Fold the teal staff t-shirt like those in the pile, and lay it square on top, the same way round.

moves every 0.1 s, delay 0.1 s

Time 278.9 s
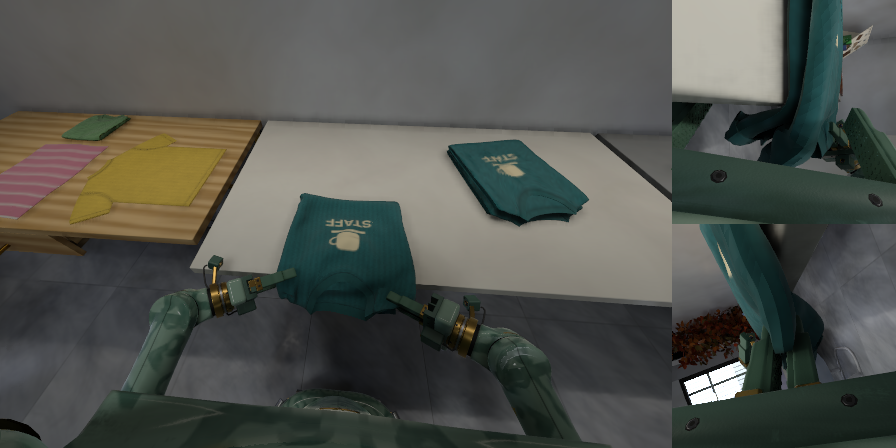C552 R529618294424529558523596482006e582603190 L473620307586523546537411475105e419608209

L515498502499499499500
L515497501498499499500
L515498498497499499500
L512498493496499498500
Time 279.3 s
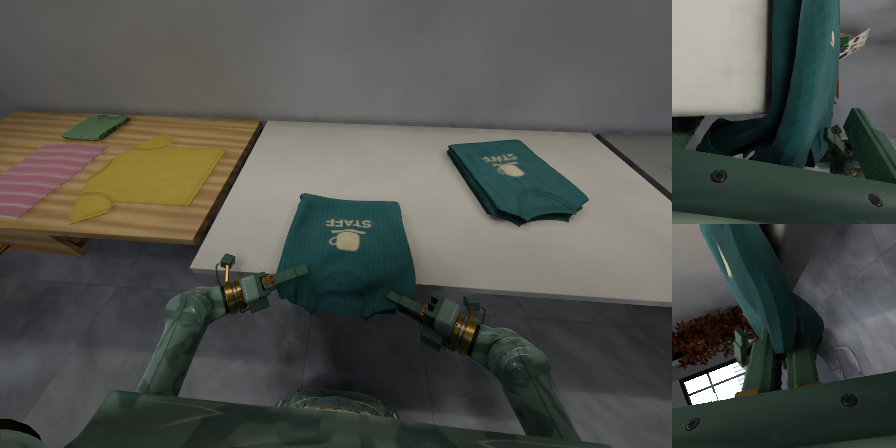C552 R529618294424529558523596482006e582603190 L480619308586522547536409478105e423609210

L509498489495499498495
L505497487495499498500
L501496486494498498488e502496486
L499493486492498497500e500495486
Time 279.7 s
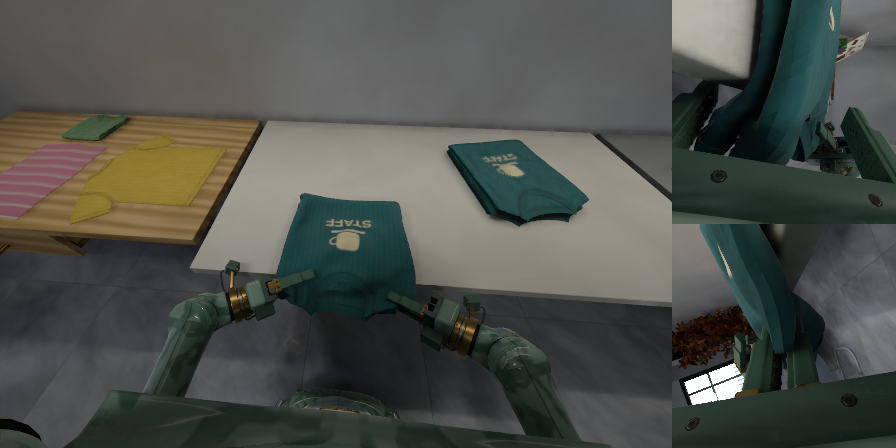C552 R529618294424529558523596482006e583603190 L483619303585523546533407485091e425608207

L497492487491498497482
L496490491489497497500
L495489495488497497489
L496490498490497498500
